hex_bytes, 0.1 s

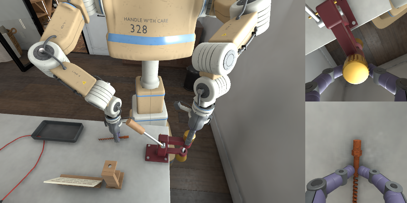R -146 603 358, 0 100 1, 12 1 -99, 4, tips 0 -10 146, 0 10 146. L 160 446 275, 0 100 -1, 48 1 88, 31, tips 0 23 145, 0 -24 146. Base. Camera 619, 3 70 71, 100 -4 0

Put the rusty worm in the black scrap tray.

800800800800800800FFF80080E7F480080080080C8008007FE818A9FDF2800800800800800800800800800
